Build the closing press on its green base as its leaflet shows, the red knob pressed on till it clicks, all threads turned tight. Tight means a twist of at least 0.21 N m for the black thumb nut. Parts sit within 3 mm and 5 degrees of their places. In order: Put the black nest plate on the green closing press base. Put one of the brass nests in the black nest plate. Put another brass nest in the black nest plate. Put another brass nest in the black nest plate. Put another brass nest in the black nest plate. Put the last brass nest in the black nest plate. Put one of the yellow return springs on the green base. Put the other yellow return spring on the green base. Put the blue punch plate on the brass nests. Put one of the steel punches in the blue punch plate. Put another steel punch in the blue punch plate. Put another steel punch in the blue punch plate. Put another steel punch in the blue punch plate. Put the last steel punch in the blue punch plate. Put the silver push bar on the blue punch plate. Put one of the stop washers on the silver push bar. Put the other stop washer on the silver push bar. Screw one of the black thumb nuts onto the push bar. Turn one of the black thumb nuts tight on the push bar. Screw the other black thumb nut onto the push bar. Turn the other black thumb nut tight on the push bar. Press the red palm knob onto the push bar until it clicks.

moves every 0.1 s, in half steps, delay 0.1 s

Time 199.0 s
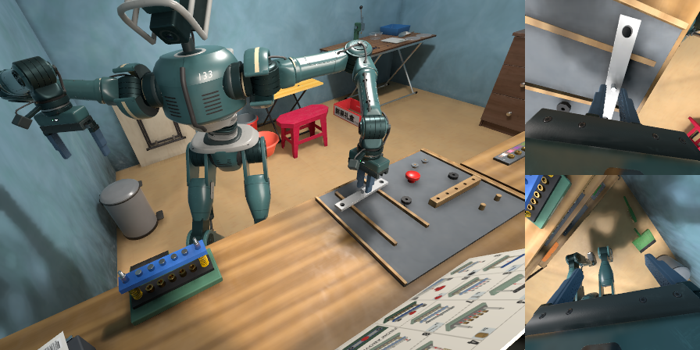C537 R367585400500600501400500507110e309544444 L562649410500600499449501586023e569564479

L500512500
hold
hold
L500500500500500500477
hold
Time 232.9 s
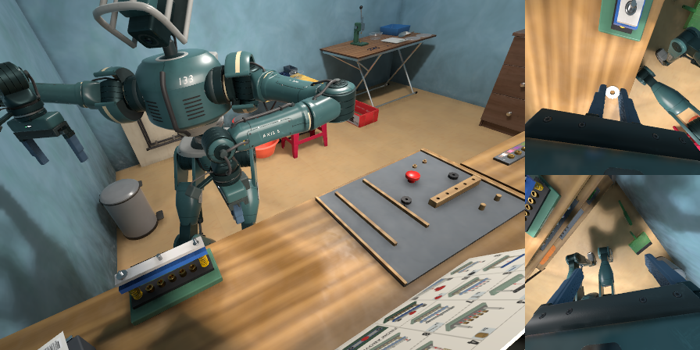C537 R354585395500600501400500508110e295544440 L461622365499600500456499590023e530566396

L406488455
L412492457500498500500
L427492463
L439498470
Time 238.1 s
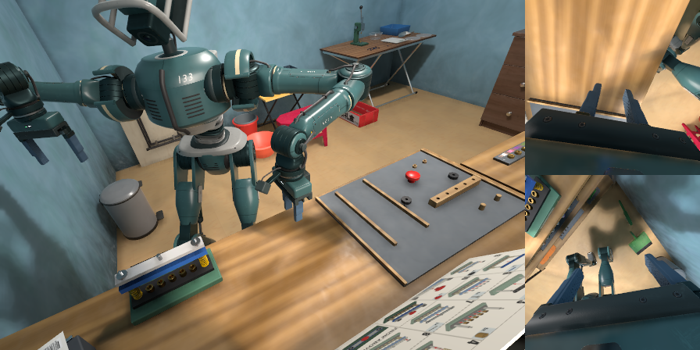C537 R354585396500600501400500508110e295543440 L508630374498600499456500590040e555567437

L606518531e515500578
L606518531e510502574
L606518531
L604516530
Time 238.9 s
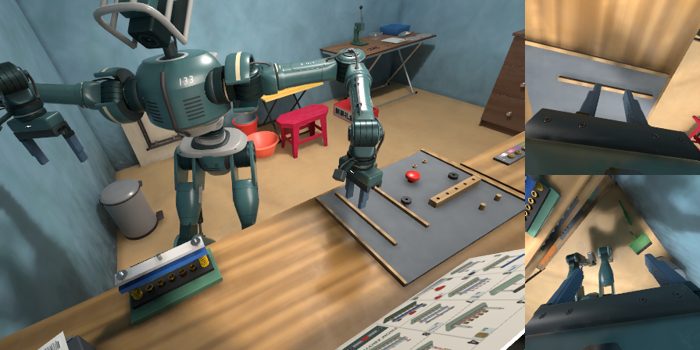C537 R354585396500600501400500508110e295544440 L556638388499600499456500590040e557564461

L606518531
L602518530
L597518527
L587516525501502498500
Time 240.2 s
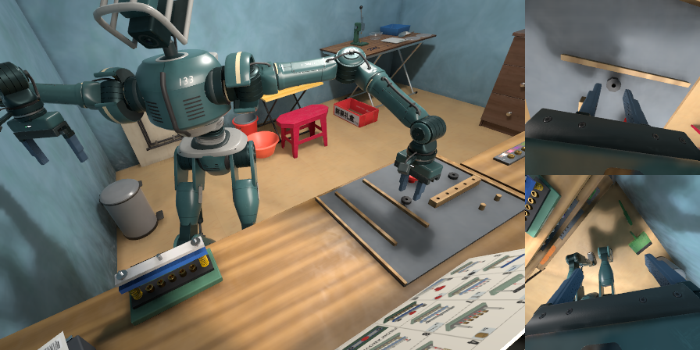C537 R354585396500600501400500508110e295544440 L593647399500600499457500590040e557564459

L500500500498500499500
hold
hold
L497512501500498500500
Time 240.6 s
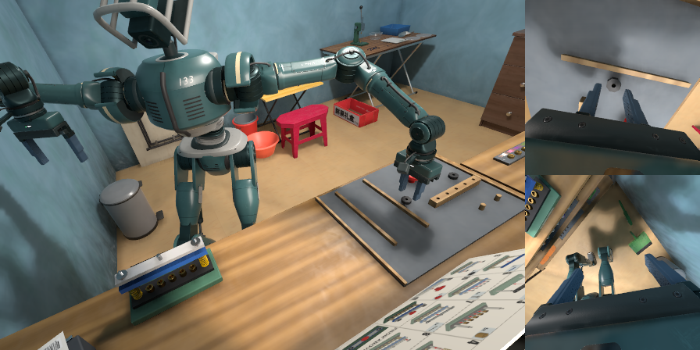C537 R354585396500600501400500508110e295544440 L592647399500600498457501590040e557564460

L497524501
L497530501499498502500
L498528499
L498524499
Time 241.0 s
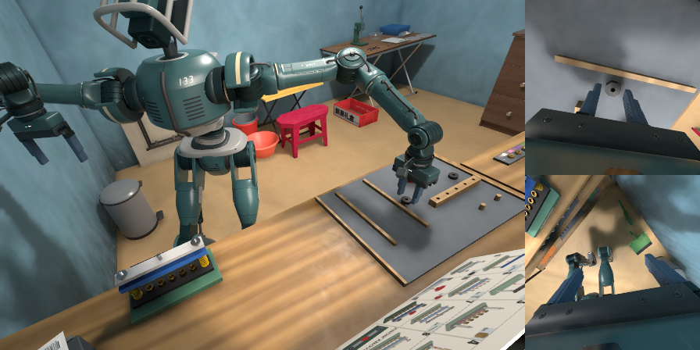C537 R354585396500600501400500508110e295544440 L592653399499600498456501590040e557565458

L500518500
L500510500
hold
hold
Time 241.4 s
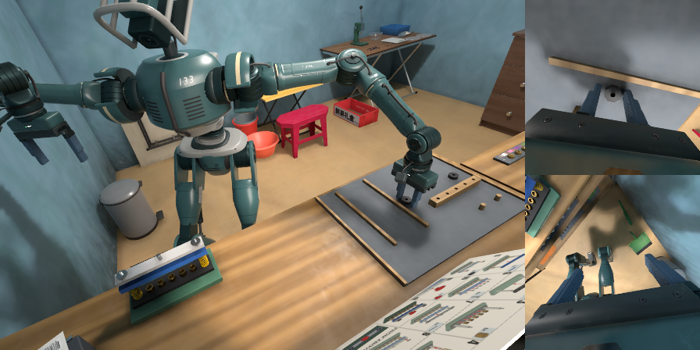C537 R354585396500600501400500508110e295544440 L592655399499600498456501590040e557565457

L500500500500500500478
hold
hold
hold
hold
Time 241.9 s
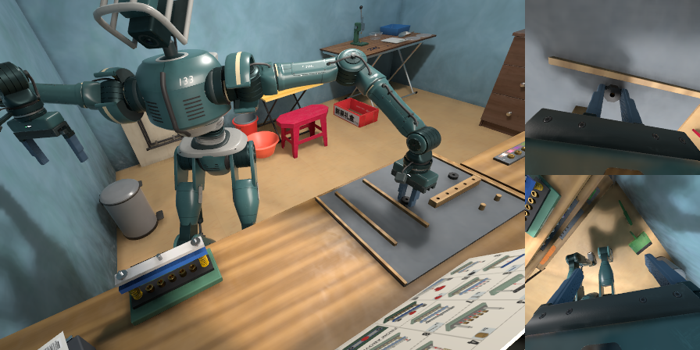C537 R354585396500600501400500508110e295544440 L592655399499600498456501590027e557565457

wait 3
L496480498500496500500
L490460498500490500500
L470450490500482500500
L445454481500474500500
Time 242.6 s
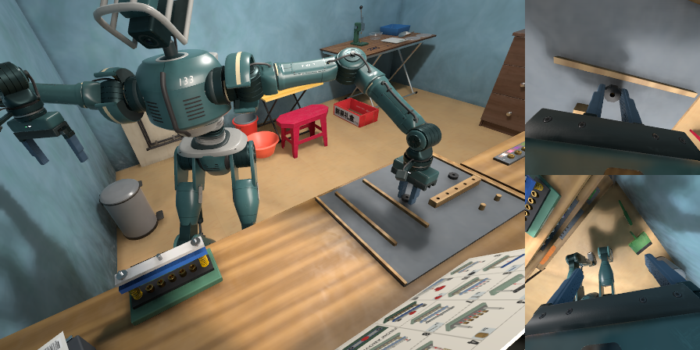C537 R354585396500600501400500508110e295544440 L590650398499600498451501587027e557564460

L430464475500466500500
L421472471500462500500
L411478469502462501500
L400482465502462501500
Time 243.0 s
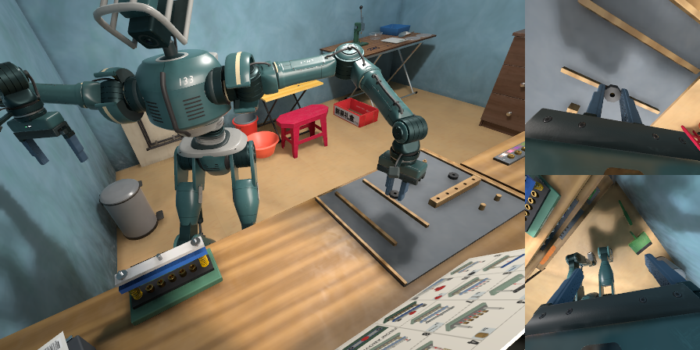C537 R354585396500600501400500508110e295544440 L575642393500600498431502573027e557562463

L394482463500460500500
L394482463500460500500
L392482462500460500500
L392482462500460500500
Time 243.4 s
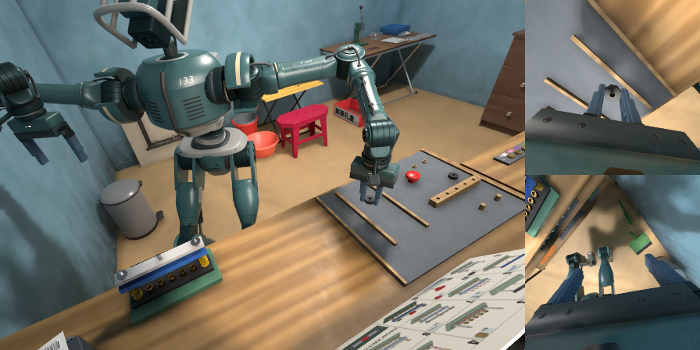C537 R354585396500600501400500508110e295544440 L550638384501600499412501547027e557563457

L394482463500460500500
L392482462499460502500
L392482462501460503500
L394480463502460501500
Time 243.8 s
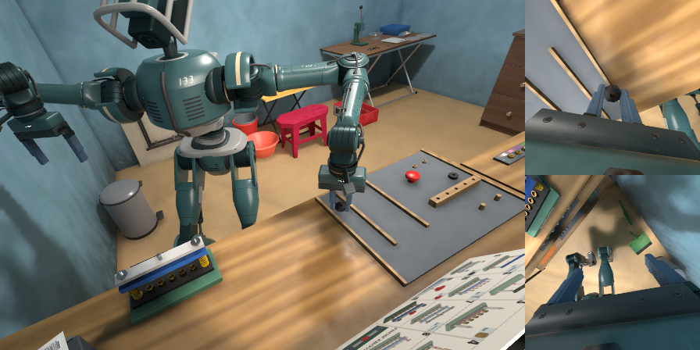C537 R354585396500600501400500508110e295544440 L530634377501600499403501523027e557567445

L394480463500460500500e482518419
L394482463500462500500e477514415
L394482463500462500500e470512412
L392482462500460500500
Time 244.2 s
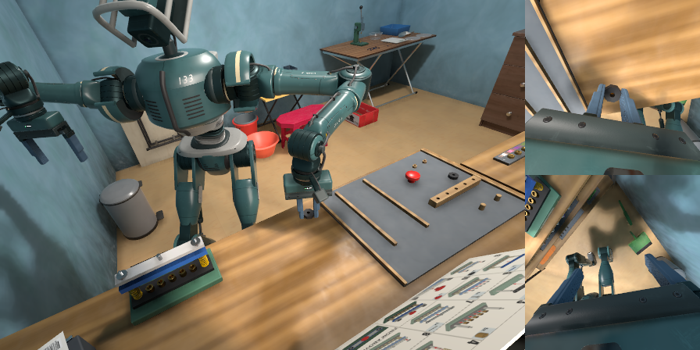C537 R354585396500600501400500508110e295544440 L507630369501600500400501495027e552571426

L394482464500460500500
L394482463499460502500
L394482463499460502500
L392480462498460499500
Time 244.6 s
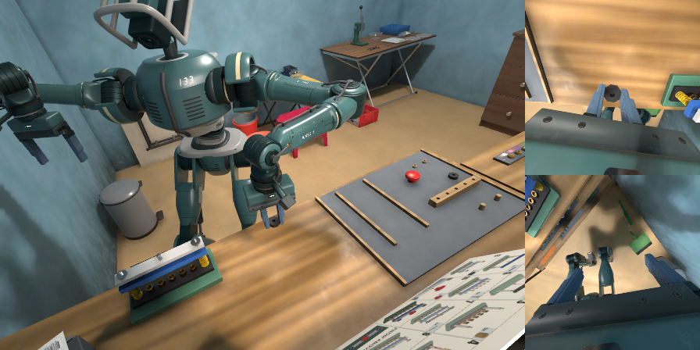C537 R354585395500600501400500508110e295544440 L485626361500600501406500466027e540574407

L394480463498462499500
L392482462497462501500e420494428
L395482465499462502500
L394480464499460502500
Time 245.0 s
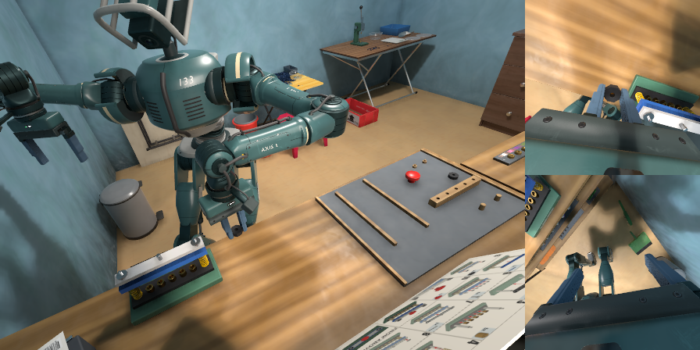C537 R354585396500600501400500508110e296545440 L462622353500600500419500441027e523573391

L394480463499462502500
L392482462498462499500
L394482463498462499500
L394482463497460501500
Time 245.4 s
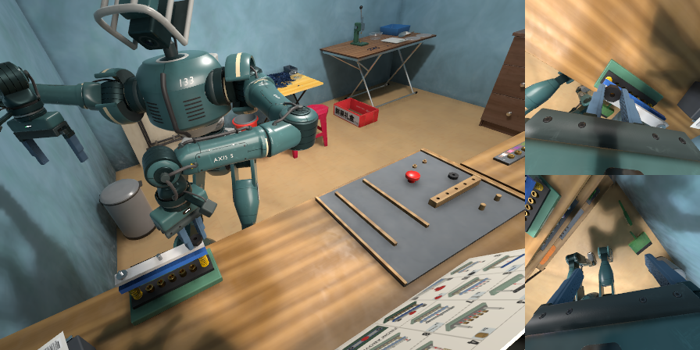C537 R354585395500600501400500508110e296545440 L439618346500600501439501421027e501572381

L396482463497460501500e394480480
L404486465497462501500
L419490471497464501500
L435498475497466501500
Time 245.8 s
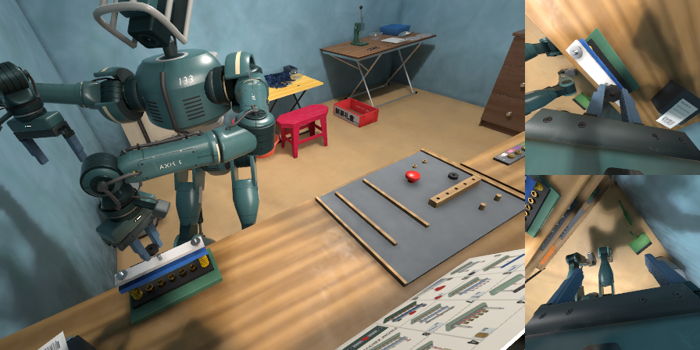C537 R354585396500600501400500508110e295544440 L416615338499600501467501406027e479569378

L444506479497472501500
L453514483497480501500
L469520487497486501500
L485522494500490500500
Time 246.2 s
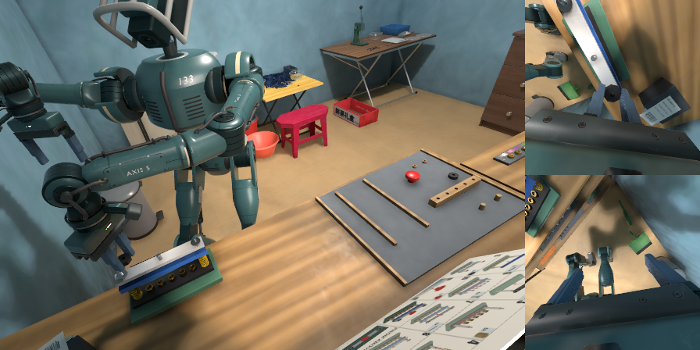C537 R354585396500600501400500508110e295544440 L406616335499600500482500402027e467569379

L495516496500496500500
hold
hold
L502500501
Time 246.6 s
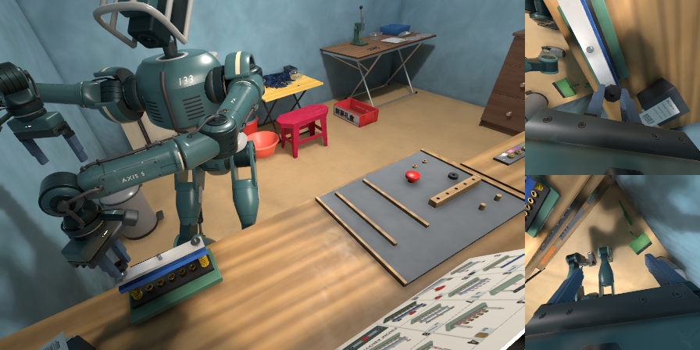C537 R354585396500600501400500508110e295544440 L405619334499600500485500401027e466570379

hold
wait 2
L497500501
L493502501
L490504502
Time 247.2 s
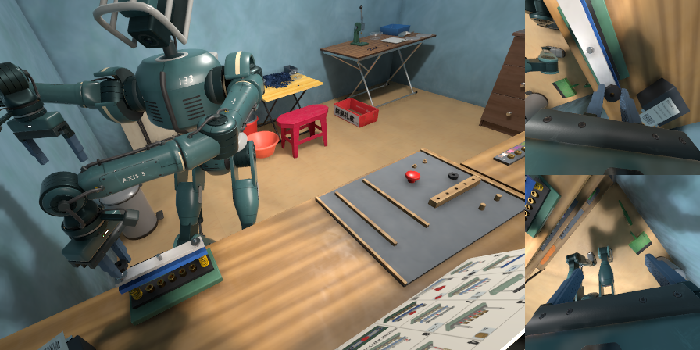C537 R354585396500600501400500508110e295544440 L405619334499600500485500401027e465570379

L488506502
L488504502
L488504504
L490506502
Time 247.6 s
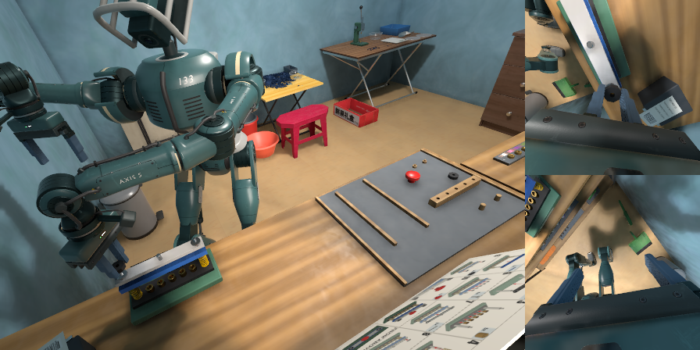C537 R354585396500600501400500508110e295544440 L402620334499600500485500401027e463570380

L493508501
L496508500
L497510501
L500510500
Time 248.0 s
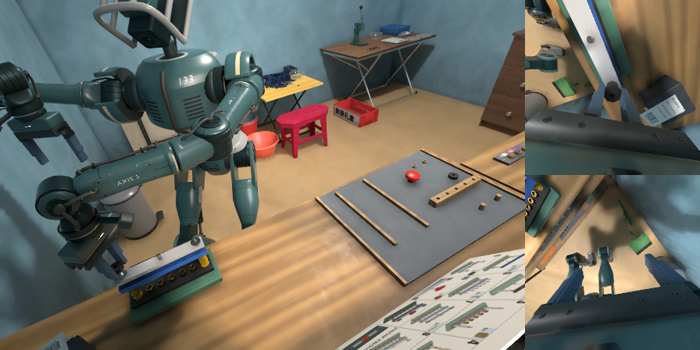C537 R354585396500600501400500508110e295544440 L401622335499600500485500401027e462571380

L500510500
L500510500
L500508500
L500506500
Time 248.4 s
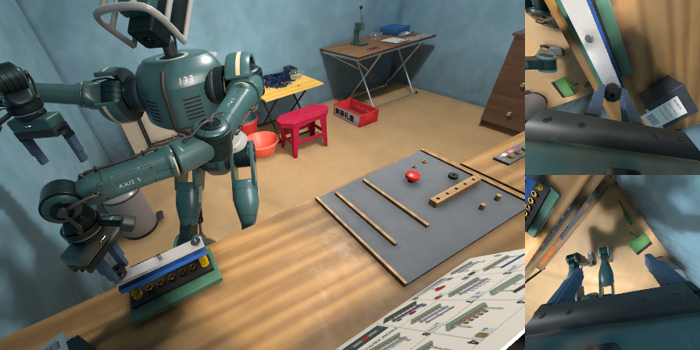C537 R354585395500600501400500508110e295544440 L401624335499600500485500401027e462572380

hold
hold
L500504500500546500500
L500504500498590499500e505492498
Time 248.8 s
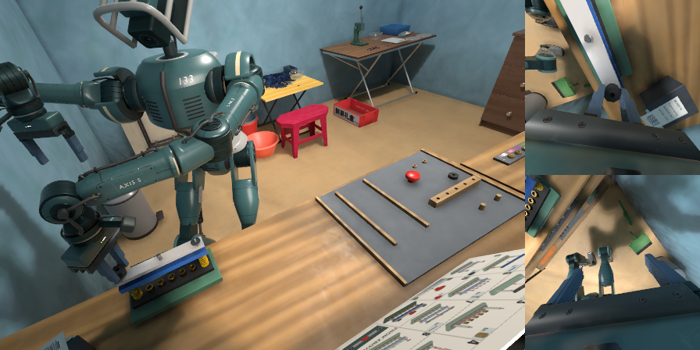C537 R354585396500600501400500508110e295544440 L401624335499600500474500404027e462572380

L499504502498610499500
L501504503500614500500
L501504503500614500500
L501502503501608498500
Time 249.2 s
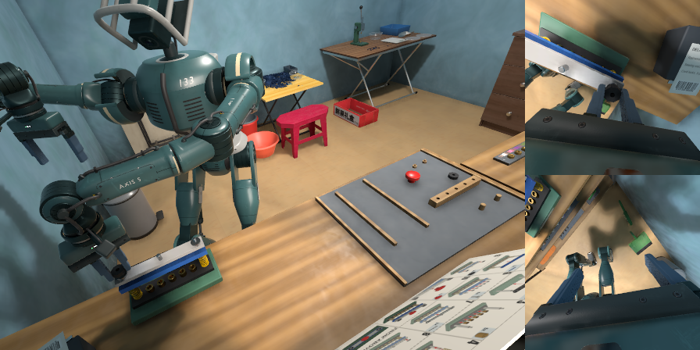C537 R354585395500600501400500508110e296545440 L401624334498600499408498461027e462572380

L501502503501582498500
L501502503500556500500
L501502503501542498500e502494501
Re500498500 L501502503501540498500
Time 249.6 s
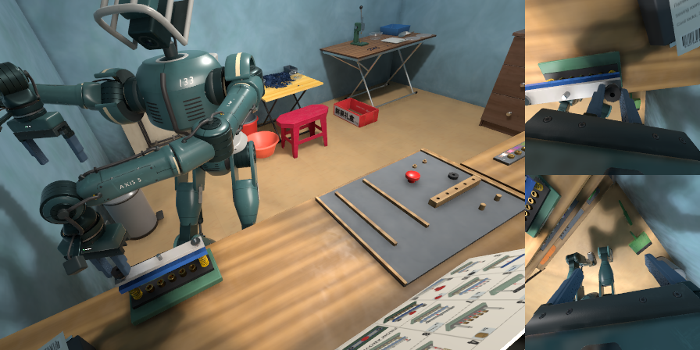C537 R354585395500600501400500508110e296545440 L401624334498600499400498498027e462571380

L501502503501538498500
L503502503501544498500
L503502503501568498500
L503502503501596498500
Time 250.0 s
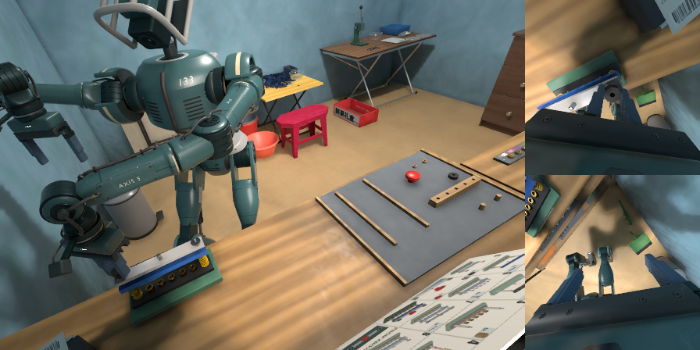C537 R354585395500600501400500508110e295544440 L401624334498600500406498533027e462570380

L503502503499610497500
L503504503499612497500
L504504502499614497500
L504504502499614497500e498494499
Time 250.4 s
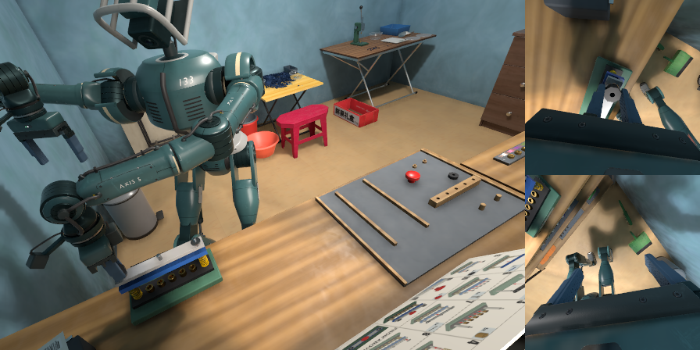C537 R354585395500600501400500508110e295544440 L401624335498600500468500595027e462571380

Re500498500 L504504502499614497500
L504504502499614497500
L504502502499612497500e500498500
Re500500500 L504502500499612497500
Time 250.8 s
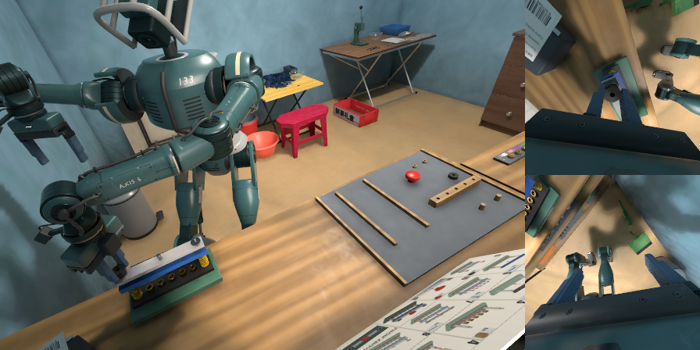C537 R354585395500600501400500508110e295543440 L401624335498600500548501588027e462570380

L504502500499612497500e500496500
L504502500497612497500
L504502500499614497500
L503502499499614497500
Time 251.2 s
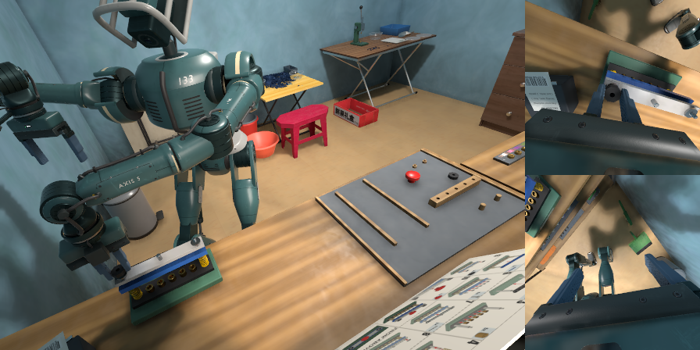C537 R354585396500600501400500508110e295544440 L401624335499600500597501525027e462570380

L503502499499614497500e502498501
L503502499499604497500
L503502499498566499500
L503502499498526499500
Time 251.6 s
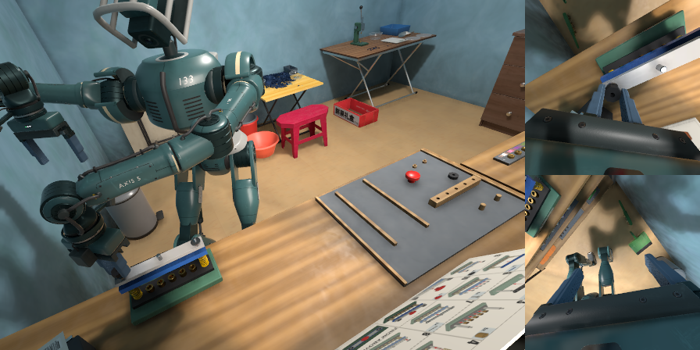C537 R354585396500600501400500508110e295544440 L401624335498600500594501466027e463570380

hold
hold
L503502499499496497510
L503502499499488497509
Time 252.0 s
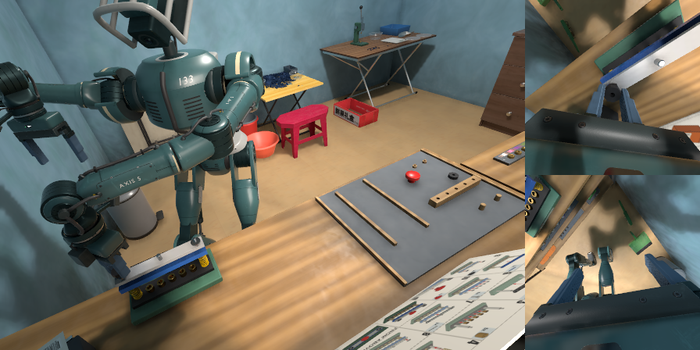C537 R354585396500600501400500508110e295544440 L401625335499600500594500466035e462570380

L500502500500452500500
L497500501499414502500e500496500
Re500502500 L498500499499394502500
L500500500500388500500e500498500
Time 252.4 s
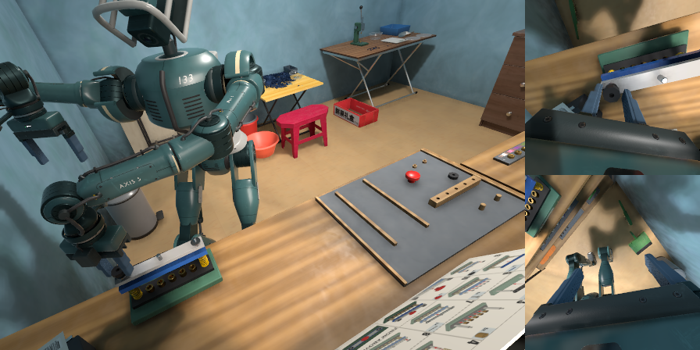C537 R354585396500600501400500508110e295543440 L401625335499600499596501528036e462570380

L500500500500386500500
L500496500500386500500
L500500500500386500500
L500502500500386500500e500498500
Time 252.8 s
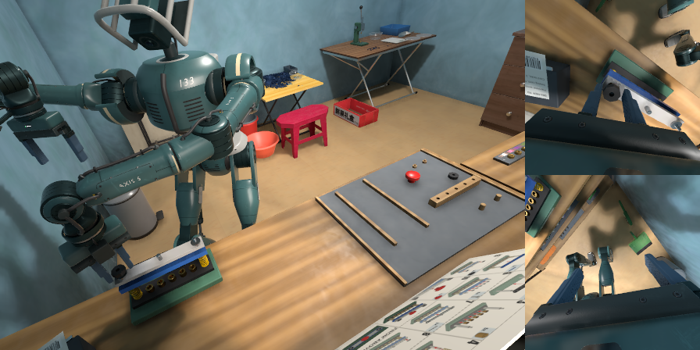C537 R354585395500600501400500508110e296545440 L401625335499600500544501590036e462571380

Re500496500 L500500500499386502500
L500498500499386502500e502500501
Re497492501 L500498500500388500500
L500506500502388501500e498508499
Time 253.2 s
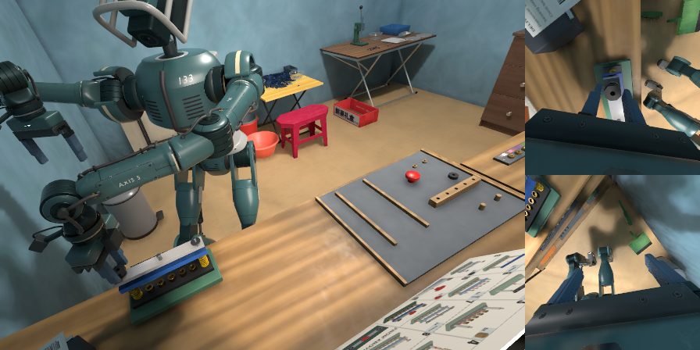C537 R354585396500600501400500508110e295543440 L401624335499600500472500596036e462571380

Re500508500 L500502500500388500500
L500494500500386500500
L499498502499386502500
L500506500499386502500
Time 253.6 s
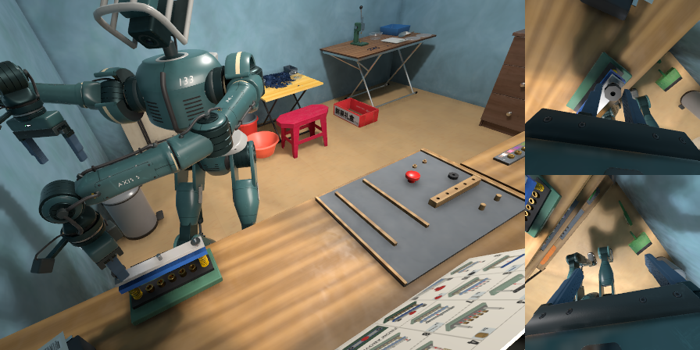C537 R354585396500600501400500508110e295544440 L401625335499600500406499535036e462570380

L501500498499386502500
L500498500500388500500
L500500500500386500500
L500502500500384500500
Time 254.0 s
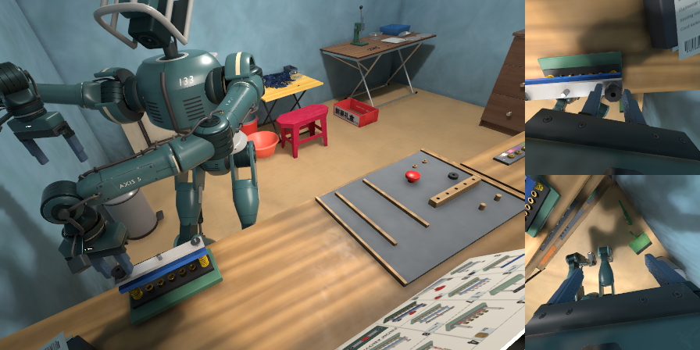C537 R354585396500600501400500508110e295544440 L401625335499600499407499464036e462571380

L500500500499386502500
L499500502499392502500
L500500500499418502500
L500500500500450500487e500496500
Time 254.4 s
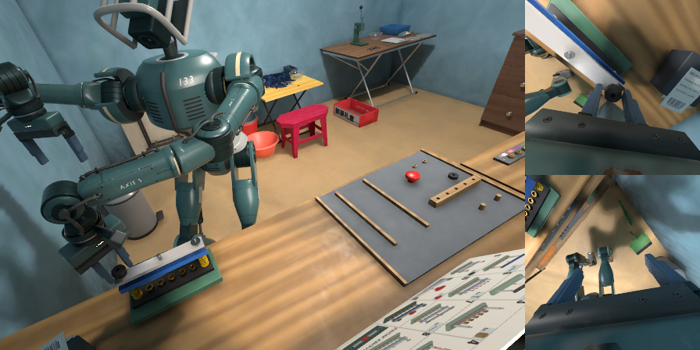C537 R354585396500600501400500508110e295544440 L401625335499600499456499410036e462573380

hold
L500500500500504500500
L501500503500546500500
L501500503500588500500
